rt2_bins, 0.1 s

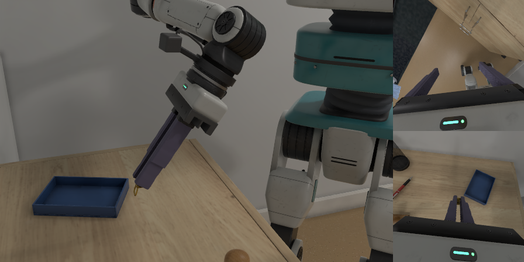R 593 -234 884, 38 -43 -82, -75 -66 0, 10. L 394 216 1050, 0 0 -100, 0 -100 0, 128. Camera 1092 102 1206, -83 -41 -38, -44 90 0

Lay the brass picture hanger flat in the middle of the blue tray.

0 130 108 128 128 128 128 238 128 128 128 128 128 128 0
